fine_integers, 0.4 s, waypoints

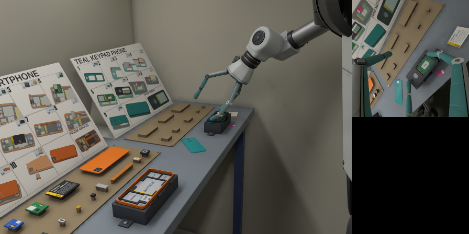R 279 -720 69, 59 -12 -80, -78 16 -61, 114, tips 0 -66 200, 55 28 199, -57 26 199. Base. Camera 204 380 431, 17 -93 -33, -99 -17 -4
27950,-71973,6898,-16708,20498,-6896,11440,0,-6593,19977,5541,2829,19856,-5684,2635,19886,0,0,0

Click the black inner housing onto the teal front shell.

28020,-71873,7152,-16833,20184,-6891,9957,0,-6613,19975,5115,2655,19888,-5345,2549,19879,-5,25,-2
